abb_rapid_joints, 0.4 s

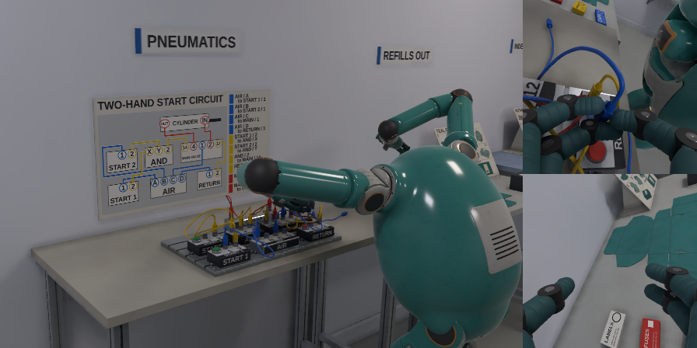R joints 159 84 -124 138 63 -113 -116, 456 -390 1076, 46 -78 -42, -87 -32 -36, 70, tips 0 -44 144, 12 43 146, -12 43 145. L joints 47 106 -30 123 -19 64 -161, 324 196 960, -27 -83 -49, -93 9 35, 0, tips 0 8 129, 12 -13 131, -12 5 128. Torso joints 393. Base. Camera -902 1429 1489, 75 -62 -24, -64 -77 2
T_ROB_R: MoveAbsJ [158.7,83.7,-123.8,138.1,63.3,-113.5,-116.5], vmax, fine, tool0;
T_ROB_R: g_MoveTo 70.0;
T_ROB_R: Set_thumb [0.0,-44.2,144.4];
T_ROB_R: Set_index [11.5,42.9,145.5];
T_ROB_R: Set_middle [-11.5,42.8,145.2];
T_ROB_L: MoveAbsJ [46.9,105.7,-30.4,122.9,-18.6,64.2,-160.8], vmax, fine, tool0;
T_ROB_L: g_MoveTo 0.0;
T_ROB_L: Set_thumb [0.0,8.4,129.3];
T_ROB_L: Set_index [11.5,-13.2,131.2];
T_ROB_L: Set_middle [-11.5,4.7,128.0];
Set_torso [393.4];
Set_base [0.0,0.0,0.0];

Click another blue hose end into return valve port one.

T_ROB_R: g_MoveTo 69.6;
T_ROB_R: Set_thumb [0.0,-43.7,144.0];
T_ROB_R: Set_index [11.5,42.6,145.5];
T_ROB_R: Set_middle [-11.5,42.4,145.2];
T_ROB_L: MoveAbsJ [46.1,103.0,-31.5,123.2,-21.8,62.6,-160.5], vmax, fine, tool0;
T_ROB_L: Set_thumb [0.0,-4.6,119.3];
T_ROB_L: Set_index [11.5,1.8,123.2];
T_ROB_L: Set_middle [-11.5,9.9,123.0];
Set_base [-0.2,0.2,0.0];
